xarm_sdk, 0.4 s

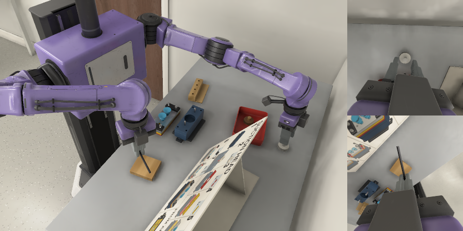R 420 -156 146, -1 0 -100, -37 -93 0, 4. L 702 266 56, 13 1 -99, 3 -100 0, 36. Base. Camera 819 -470 808, -45 53 -72, 75 66 1
right.set_servo_cartesian([419.6, -156.1, 146.4, 179.8, 0.4, -21.6])
right.set_gripper_position(40)
left.set_servo_cartesian([702.4, 265.8, 56.3, -179.9, -7.2, 1.9])
left.set_gripper_position(329)
base.move(0.0, 0.0, 0.0)

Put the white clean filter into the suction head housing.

right.set_servo_cartesian([419.6, -156.1, 146.5, 179.8, 0.4, -21.6])
right.set_gripper_position(1)
left.set_servo_cartesian([700.7, 265.2, 30.5, -180.1, -6.8, 1.9])
